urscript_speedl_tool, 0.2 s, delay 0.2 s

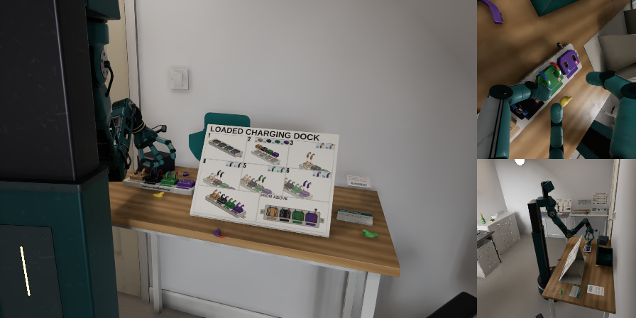R -275 356 1168, 57 79 -21, 10 -33 -94, 45, tips 0 -18 137, 50 29 147, -15 9 136. Base. Camera 446, 1 27 96, 100 -3 0

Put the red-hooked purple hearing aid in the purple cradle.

speedl(in_tool([0.023, 0.018, -0.011, 0.16, 0.76, -1.04]), a=5)
rq_move(149)
set_thumb([0.000, 0.000, 0.000])
set_index([0.026, 0.016, -0.003])
set_middle([0.000, 0.000, 0.000])
set_base([0.000, 0.000, 0.00])
